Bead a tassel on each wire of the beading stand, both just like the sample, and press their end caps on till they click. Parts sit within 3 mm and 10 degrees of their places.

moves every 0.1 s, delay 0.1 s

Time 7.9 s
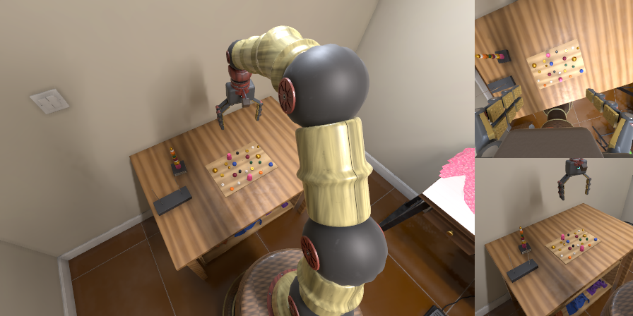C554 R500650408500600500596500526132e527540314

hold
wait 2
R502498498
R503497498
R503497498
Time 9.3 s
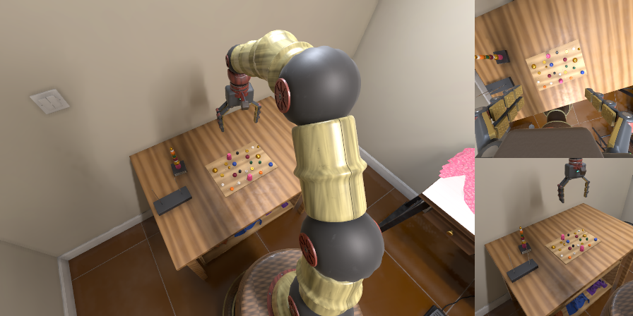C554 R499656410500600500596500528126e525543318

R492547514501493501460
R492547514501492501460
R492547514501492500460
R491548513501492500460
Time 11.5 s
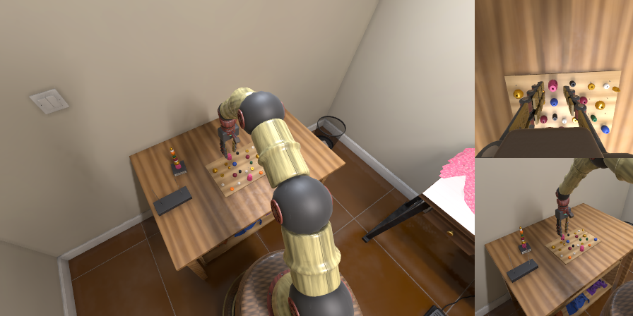C554 R488722427500600500584500554044e513585349

R501504499
R502504499
R502504499
R501504499
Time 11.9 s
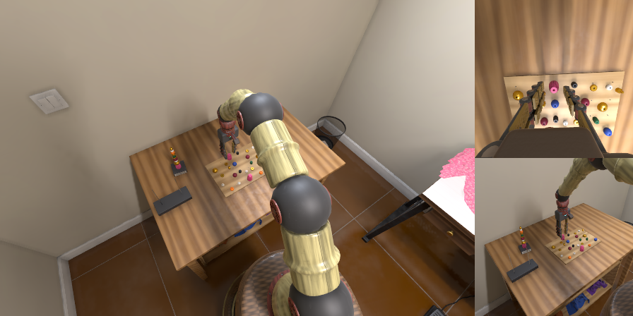C554 R487724427500600500584500554044e512586350

R501504499
R501504499
R501504500
R501504500
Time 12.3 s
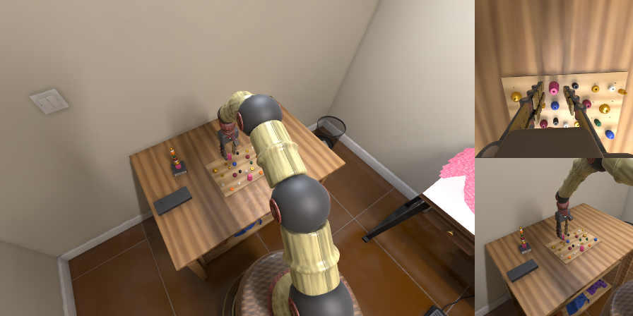C554 R487727427500600500584500554044e512588350

R501502499
R501500499
R501499499
R501499499500499500474
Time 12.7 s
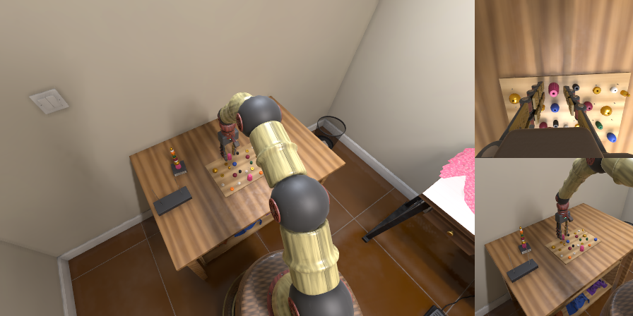C554 R487728427500600500584500554044e512589351

hold
hold
hold
hold
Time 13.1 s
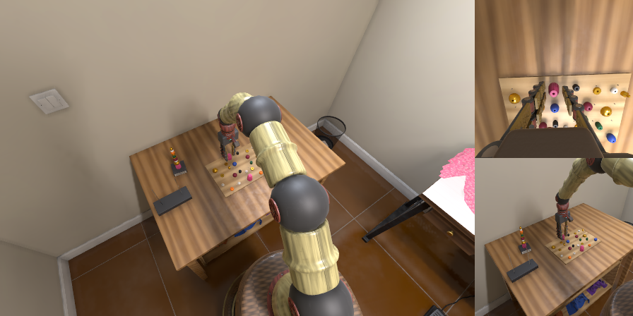C554 R487729427500600500583500555034e512589351

hold
hold
hold
hold
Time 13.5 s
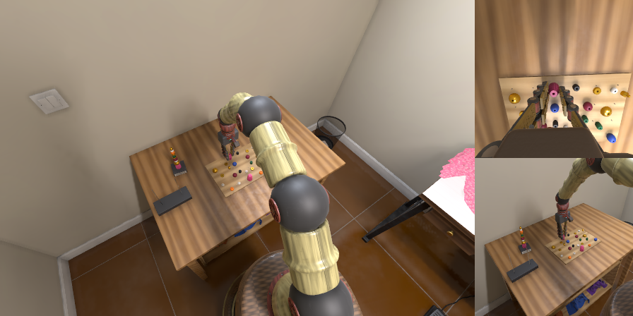C554 R487729427500600500583500555023e512589351

R501498499500500500492
hold
hold
hold
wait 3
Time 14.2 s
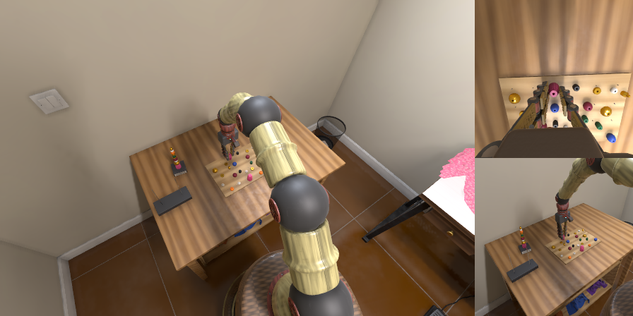C554 R487729427500600500583500555023e512589351

R499490497
R495480494
R487469486
R479464477
